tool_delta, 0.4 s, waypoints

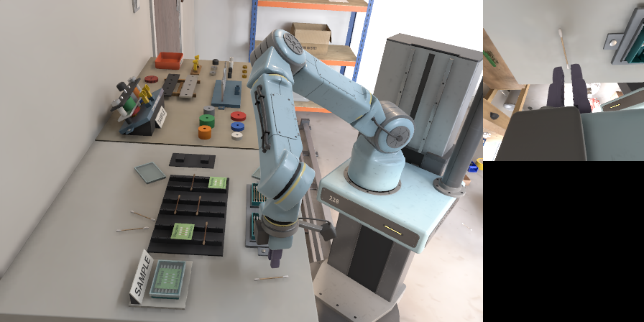R 94 581 546, 0 100 0, -17 0 99, 10. Camera 639, 3 54 84, 100 -5 0

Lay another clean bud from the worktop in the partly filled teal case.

R500500502500500500500
